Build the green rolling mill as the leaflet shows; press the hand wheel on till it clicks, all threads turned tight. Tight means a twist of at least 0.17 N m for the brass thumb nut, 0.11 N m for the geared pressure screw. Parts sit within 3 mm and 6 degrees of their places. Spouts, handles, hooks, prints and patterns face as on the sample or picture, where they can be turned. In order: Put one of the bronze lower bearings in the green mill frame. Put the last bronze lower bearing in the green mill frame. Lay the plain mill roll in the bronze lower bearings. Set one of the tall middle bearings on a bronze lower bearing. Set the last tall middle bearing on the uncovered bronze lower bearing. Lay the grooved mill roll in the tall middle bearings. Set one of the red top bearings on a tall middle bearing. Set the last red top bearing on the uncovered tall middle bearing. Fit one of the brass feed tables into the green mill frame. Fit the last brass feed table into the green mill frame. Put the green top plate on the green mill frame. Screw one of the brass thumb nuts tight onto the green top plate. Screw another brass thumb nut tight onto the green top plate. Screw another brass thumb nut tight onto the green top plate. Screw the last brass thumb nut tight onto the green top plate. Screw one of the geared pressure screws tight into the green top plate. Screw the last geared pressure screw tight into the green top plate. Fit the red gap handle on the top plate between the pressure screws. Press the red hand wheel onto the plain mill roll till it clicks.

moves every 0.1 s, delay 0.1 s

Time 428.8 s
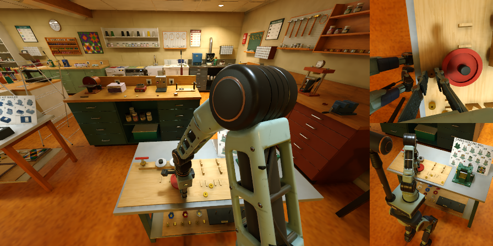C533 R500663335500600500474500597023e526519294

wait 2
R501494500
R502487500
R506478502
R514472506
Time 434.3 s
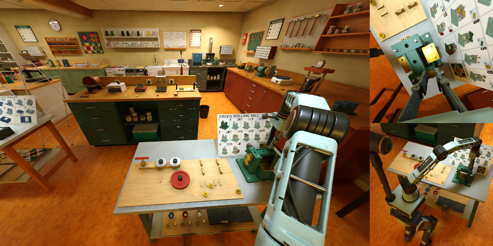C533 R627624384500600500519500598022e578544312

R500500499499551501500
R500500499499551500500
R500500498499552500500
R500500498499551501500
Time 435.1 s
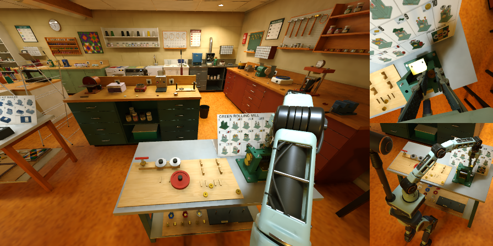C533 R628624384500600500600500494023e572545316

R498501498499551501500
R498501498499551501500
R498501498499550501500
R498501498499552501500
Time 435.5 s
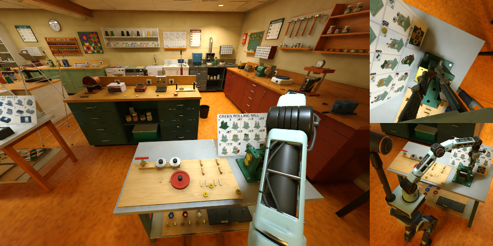C533 R628624384501600500560500420023e570546318

R498501498500550501500e492504507
R497501499500552501500
R497501499499551501500
R497501500499551501500
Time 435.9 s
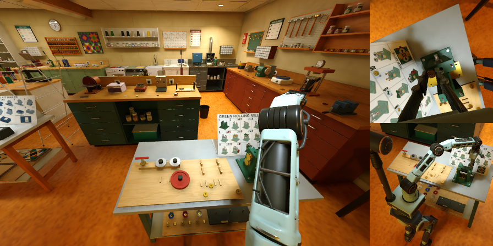C533 R628624384500600500496500400023e567548321

R498501500499550501500
R498501500500550501500
R498501500500545500500
R498501501499538500500
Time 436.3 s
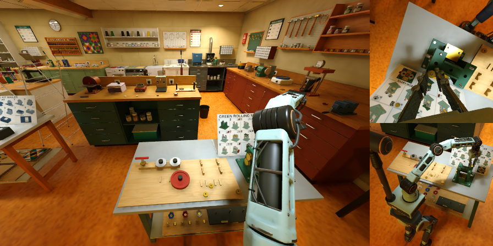C533 R628624384500600500427500432023e565549323

R498501501500528501500
R499501501500519501512
R499501501500509500500
hold
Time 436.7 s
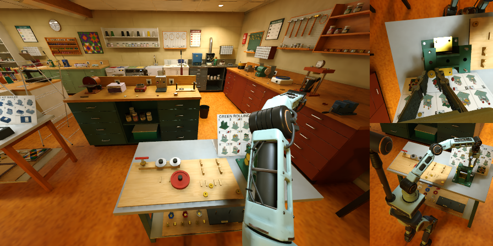C533 R628624384500600500402500479024e564550324

R500499499500500500500
R500499499500498500500
R500500500500486500500
R500500501500473500500
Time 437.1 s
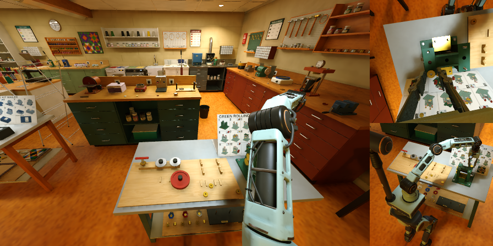C533 R627624384500600499402500480035e563550324

R501500500500460500500
R500500500500451500500
R499500500500447500500e504497497
R500500500500448500500
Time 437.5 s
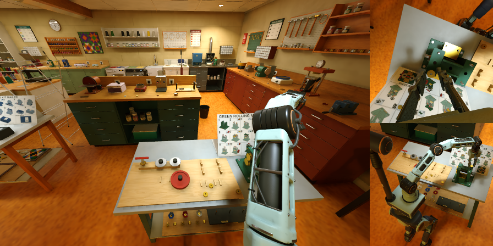C533 R627624384500600499429500430035e565549322

R501500500500447500500
R500499500501446500500
R500499500500448500500
R499500500500447500500
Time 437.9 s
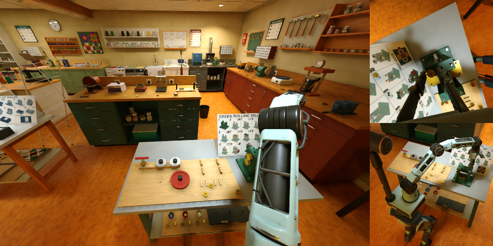C533 R628624384500600499491499400035e567547320

R500501500500446500500
R500500500500446500500
R500500500500447500500
R500500500500447500500
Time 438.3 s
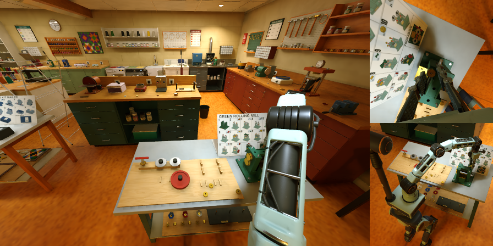C533 R628624384500600499574499433035e570546318

R500500500500448500500
R500500500500447500500e504499497
R500500500500447500500
R499500500500446500500
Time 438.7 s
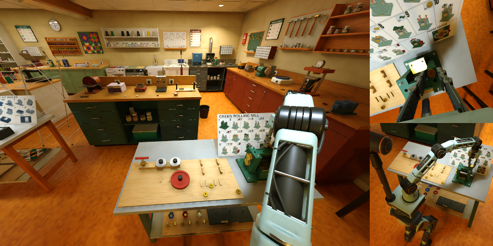C533 R628624384500600499600500496035e573545316

R500499500500448500500
R500499500500447500500
R500500500501446500500
R500500500501447500500
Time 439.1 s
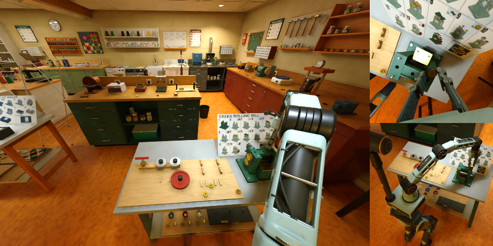C533 R628624384500600499564501577035e576545314

R500500500500454500500
R499500501500461500500
R500501500500472500500
R500500500500481500481
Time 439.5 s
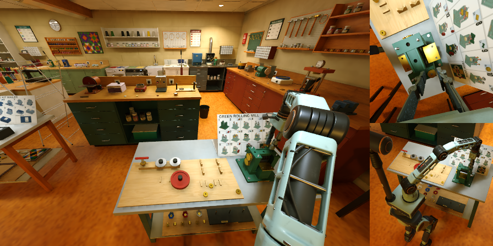C533 R627624384500600499498501600035e579544311

R500500500500490500500
R501500500500497500500
hold
hold
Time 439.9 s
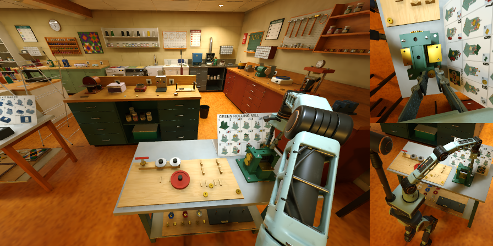C533 R628624384500600499480501598023e580544311

hold
hold
R500500500500514500504
R500500500500529500500
R500500500500540500500
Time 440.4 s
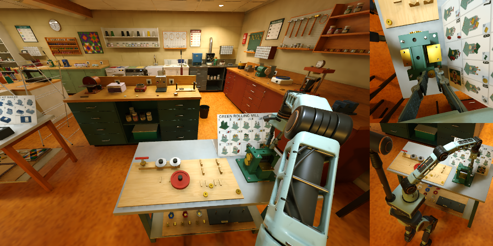C533 R627624384500600499489500599023e580544311

R500500499500548500500
R500500499500552500500
R500500499499553500500
R500500499499553500500
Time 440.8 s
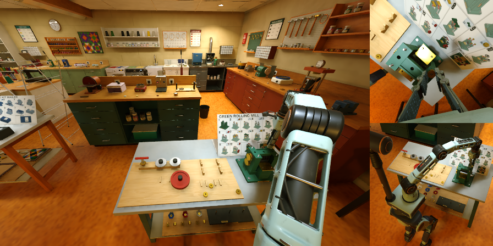C533 R627624384500600500556500583023e577544313

R500500498499554501500
R500500498499554501500e491503507
R499500498499553500500
R499500498499554500500
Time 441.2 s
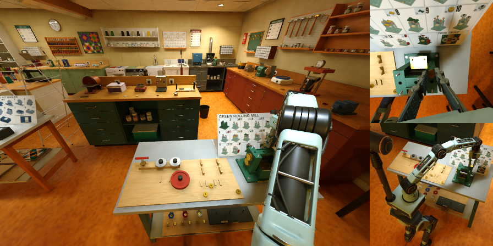C533 R628624384500600500596500528023e574545315

R499500498499553501500
R499500498499554501500
R498500498499554501500
R498500498499553501500
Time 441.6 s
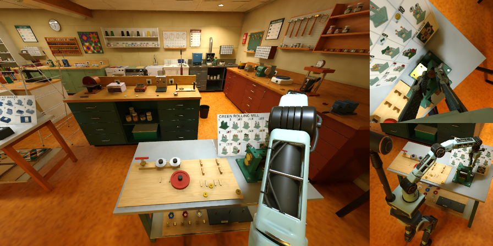C533 R628624384500600500580500441023e571546318

R498500498499554501500
R498500498499553501500
R498500499499553500500
R498500499500553500500
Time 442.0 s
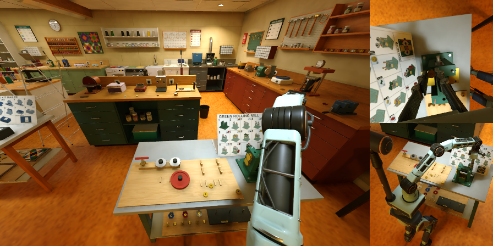C533 R628624384500600500512500401023e568547320

R498500499500553501500
R498500500500554501500e492507508
R498500500499553501500
R498500500499546500500
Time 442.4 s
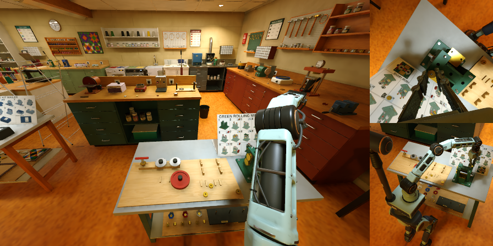C533 R628624384500600500436500423023e565549322

R498500500500538500500
R499500500500528500500
R499500501500519500512
R499500501500510500500
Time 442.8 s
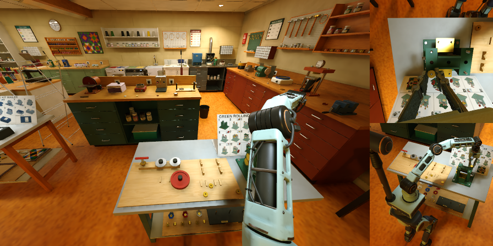C533 R628624384500600500404500472023e563550324

hold
hold
R500501499500497500500
R500501500500486500500
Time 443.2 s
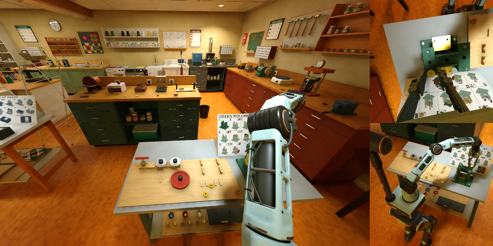C533 R627624384500600500402500481035e563551324

R500500500500473500500
R501500500500460500500
R500500499500451500500
R500500499500448500500
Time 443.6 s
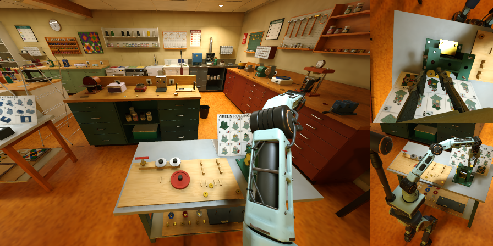C533 R627624384500600500417500445035e564550323

R500500500500447500500
R501499500500447500500
R500499500500448500500
R500500500500447500500
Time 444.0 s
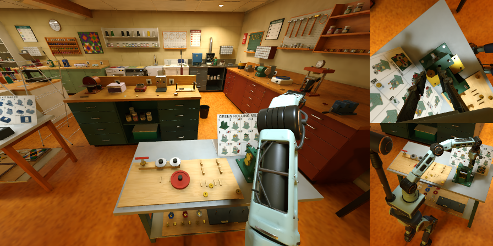C533 R627624384500600499482499402035e567548321

R500500500500447500500
R500500500501446500500e504497496
R500500500501446500500
R500500500500447500500
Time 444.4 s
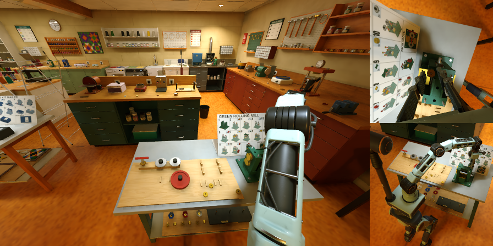C533 R627624384500600499559500419035e569546319

R500500500500446500500
R500500500500446500500
R500500500500447500500
R500500500500447500500
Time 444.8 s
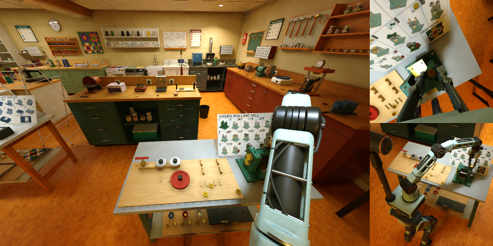C533 R628624384500600499599500487035e572545316

R500500500500447500500
R500499500501447500500
R500499500501447500500
R500500500500447499500
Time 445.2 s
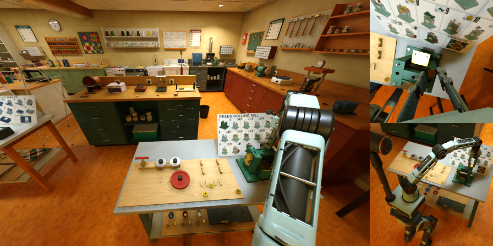C533 R628624384499600499577501563035e576545314

R499500500500448499500
R500500500500454500500
R500500500500461500500
R500501500500472500500
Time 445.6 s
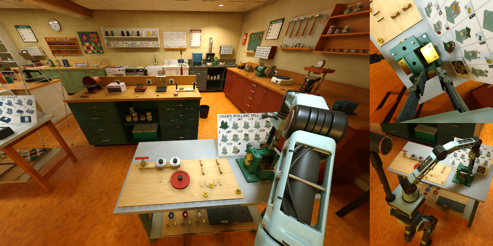C533 R628624384500600499512501599035e579544312

R500500500500481500481
R501500500500490500500
R500500500
hold
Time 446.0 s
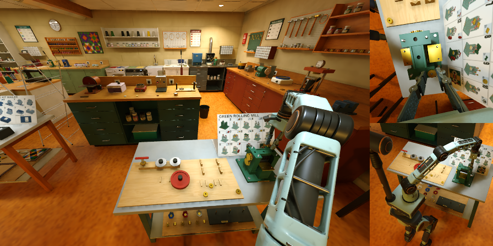C533 R628624384500600499480501598026e580545311

R499500499500500500500
hold
hold
R499500500500500501504
hold
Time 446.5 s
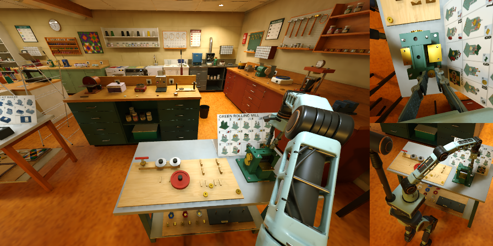C533 R628624384500600499480501598023e580544311

hold
R499500499500514500500
R499500499500529500500
R499500499500541500500e491498506
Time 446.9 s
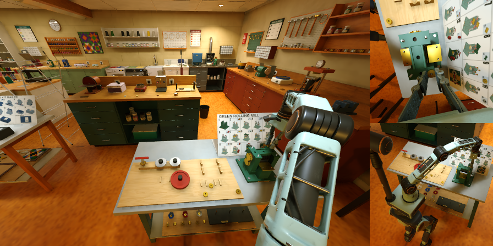C533 R628624384500600500487500599023e580544311

R499500499500550500500
R499500499499553500500
R499500499499554501500
R499500499499554501500
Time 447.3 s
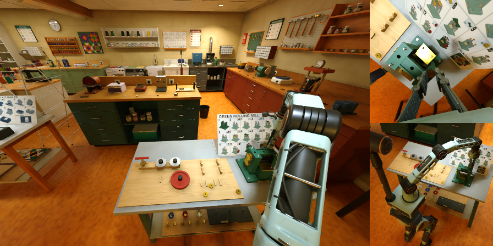C533 R628624384500600500554500584023e576544313

R499500499499555500500
R499500499499553500500
R499500499500555501500
R499500498500555501500
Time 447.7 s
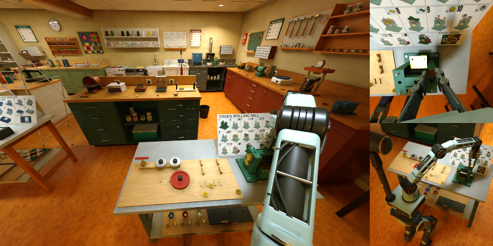C533 R628624384500600500596500529023e573545315

R499500498499554501500
R499500499499554501500
R499500499499555501500
R498500499499555500500
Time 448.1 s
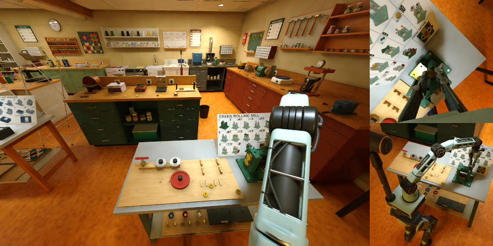C533 R628624384500600500587500451023e571546317

R498500499499555500500
R498500499500555501500
R498500499500554501500e492505507
R498500499499554501500
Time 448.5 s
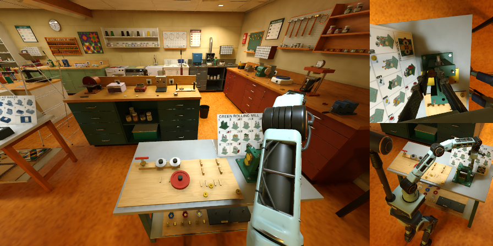C533 R628624384500600500513500401023e568547319

R498500499499555500500
R498500499499554500500
R499500500500553501500
R499500500500547501500
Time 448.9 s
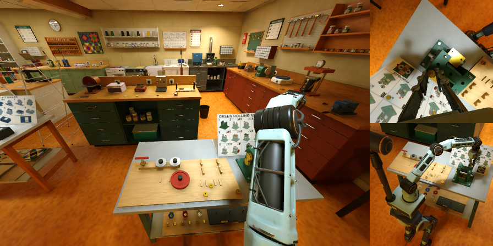C533 R628624384500600500437500423023e565549322

R499500500499540500500
R499500500499529500500
R499500500500519500512
R499500500500510500500
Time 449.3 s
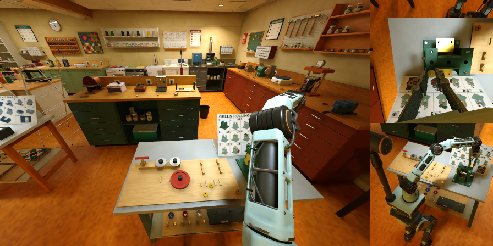C533 R628624384500600499404500471023e564550324

hold
hold
R501500500500497500500
R500500500500486500500
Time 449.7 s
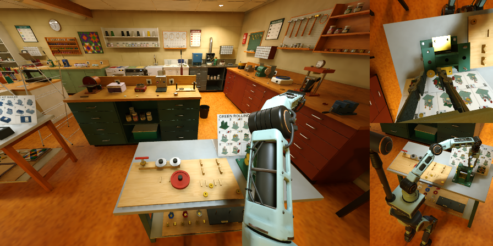C533 R627624384500600499402500480035e563551324

R500500500500473500500
R501500499500460500500
R501500499501451500500
R500500500501448500500e503496497
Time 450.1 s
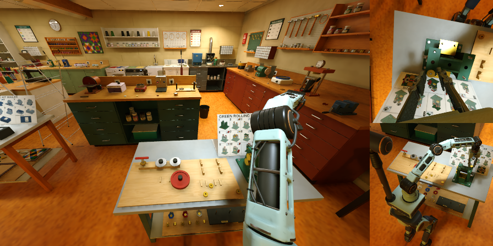C533 R627624384500600499412500453035e565550323

R500500500500446500500
R500500500500447500500
R500500500500446500500
R499500500500447500500
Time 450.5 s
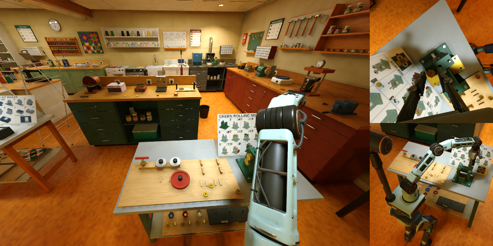C533 R628624384500600500482500402035e567548321

R500500500500447500500
R500500500500446500500
R500499500500446500500
R500499501501447500500
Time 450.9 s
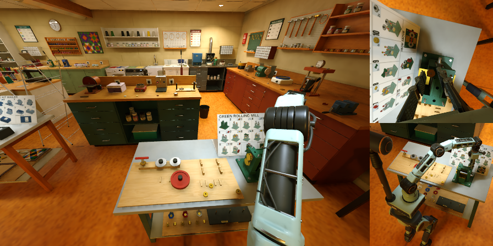C533 R628624384500600499559499419035e570546319

R500500500501446500500
R500501499500446500500
R500500500500447500500
R500500500500447500500
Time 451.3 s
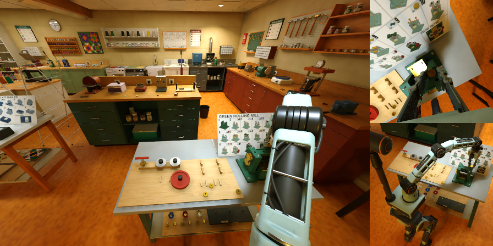C533 R627624384500600500599500487035e573545316

R500500500500448500500
R500500500500447500500
R500500500501446500500e503498497
R500499500501446500500
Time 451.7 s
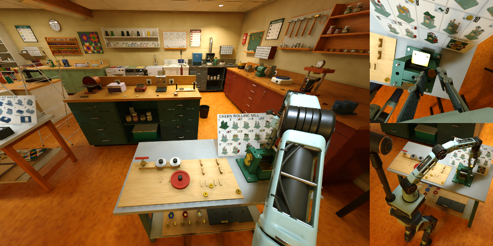C533 R628624384499600499578501563035e576545314

R499499501500448499500
R500500500500454499500
R500500500500460500500
R500500500500471500500
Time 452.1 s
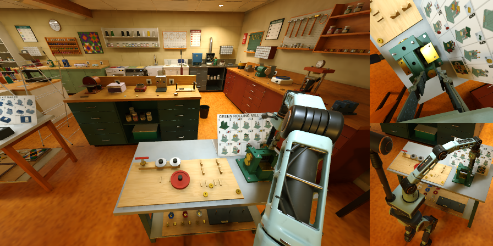C533 R627624384500600499512501599035e578544312

R500501500500482500481
R500500500500490500500
hold
hold
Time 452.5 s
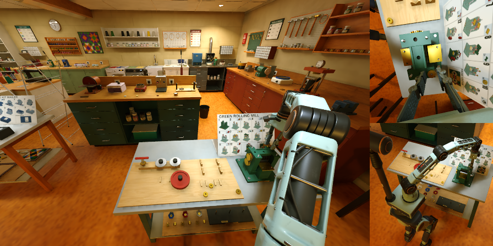C533 R628624384500600499480501598029e579544312

R500500500500500500500
hold
hold
R500500500500500500504
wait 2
R500500500500514500490
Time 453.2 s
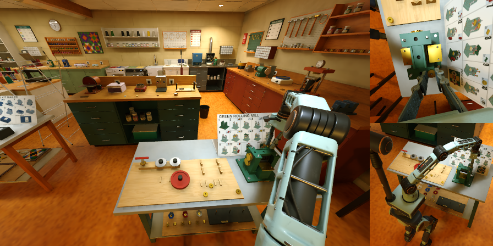C533 R628624384500600499479501598023e579545312

R500500500500529500500
R500500499500541500500
R500500499500549500500
R500500499500553500500
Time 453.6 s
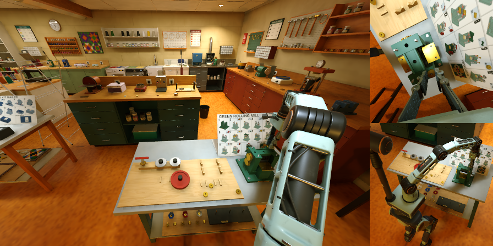C533 R627624384500600499518501598022e578544312

R500500499500554500500
R500500499500554500500
R500500498500555500500
R500500498499554501500
